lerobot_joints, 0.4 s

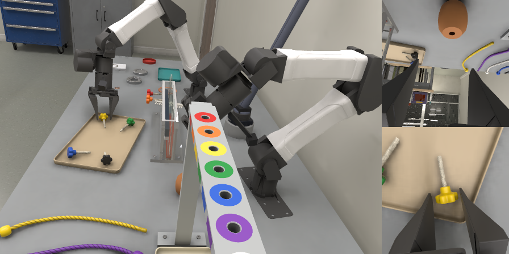R joints 15 29 96 47 76 101, 449 -110 19, 7 27 -96, 99 7 9, 41. L joints 7 -45 138 48 88 -8, 260 275 121, 62 -11 -77, 25 97 6, 75. Camera 471 832 510, -29 -83 -48, -96 28 11
{"right_j1.pos": 15.0, "right_j2.pos": 29.2, "right_j3.pos": 95.6, "right_j4.pos": 47.2, "right_j5.pos": 76.2, "right_j6.pos": 101.1, "right_grip.pos": 54, "left_j1.pos": 7.4, "left_j2.pos": -45.1, "left_j3.pos": 138.2, "left_j4.pos": 47.5, "left_j5.pos": 88.2, "left_j6.pos": -7.8, "left_grip.pos": 100}

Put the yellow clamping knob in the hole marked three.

{"right_j1.pos": 14.9, "right_j2.pos": 29.3, "right_j3.pos": 95.6, "right_j4.pos": 47.3, "right_j5.pos": 75.9, "right_j6.pos": 101.1, "right_grip.pos": 26, "left_j1.pos": 7.4, "left_j2.pos": -45.1, "left_j3.pos": 138.2, "left_j4.pos": 47.5, "left_j5.pos": 88.2, "left_j6.pos": -7.8, "left_grip.pos": 100}
